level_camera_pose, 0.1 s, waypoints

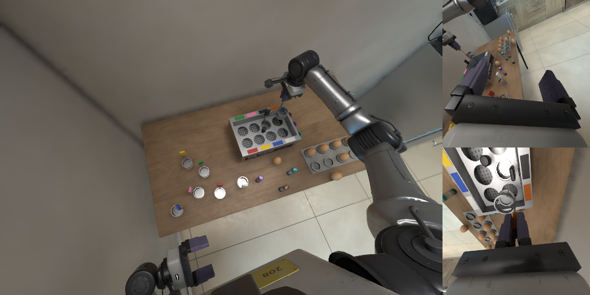R 278 638 467, 0 100 -1, -29 1 96, 8. L -42 590 -123, 94 18 28, 15 54 -83, 94. Base. Camera 901, 0 94 34, 100 0 0
R570659367500600499471501596008 L489648219594518528515554417094 B500500500

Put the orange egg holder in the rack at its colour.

R572673368500600500471500596000 L489648219594518528514554417094
